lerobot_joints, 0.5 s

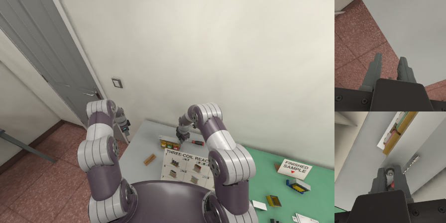R joints -16 36 33 81 0 29 -108, 465 -73 158, 0 0 -100, 83 56 0, 16. L joints 21 43 26 74 0 37 -76, 494 352 171, 0 0 -100, -82 -57 0, 31. Torso joints 827. Base. Camera 25 7 905, 70 4 -71, 6 -100 0
{"right_j1.pos": -15.9, "right_j2.pos": 36.5, "right_j3.pos": 32.8, "right_j4.pos": 81.4, "right_j5.pos": 0.2, "right_j6.pos": 29.1, "right_j7.pos": -108.2, "right_grip.pos": 17, "left_j1.pos": 20.6, "left_j2.pos": 43.3, "left_j3.pos": 25.9, "left_j4.pos": 73.6, "left_j5.pos": 0.0, "left_j6.pos": 37.0, "left_j7.pos": -76.1, "left_grip.pos": 33, "t1.pos": 827.4, "forward.pos": 0.0, "left.pos": 0.0, "turn_left.pos": 0.0}

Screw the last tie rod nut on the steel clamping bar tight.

{"right_j1.pos": -16.0, "right_j2.pos": 36.7, "right_j3.pos": 32.7, "right_j4.pos": 81.1, "right_j5.pos": 0.0, "right_j6.pos": 29.5, "right_j7.pos": -130.9, "right_grip.pos": 17, "left_j1.pos": 20.6, "left_j2.pos": 43.3, "left_j3.pos": 25.9, "left_j4.pos": 73.6, "left_j5.pos": 0.0, "left_j6.pos": 37.0, "left_j7.pos": -76.1, "left_grip.pos": 33, "t1.pos": 827.3, "forward.pos": 0.1, "left.pos": 0.0, "turn_left.pos": 0.0}
